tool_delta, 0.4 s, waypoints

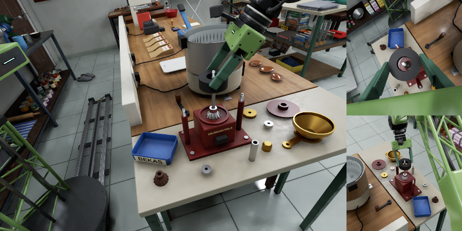R 72 231 433, -57 82 3, 6 0 100, 75. Base. Camera 461, -8 62 78, 99 13 0

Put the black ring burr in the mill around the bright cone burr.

R460500556500500500489 B500501500
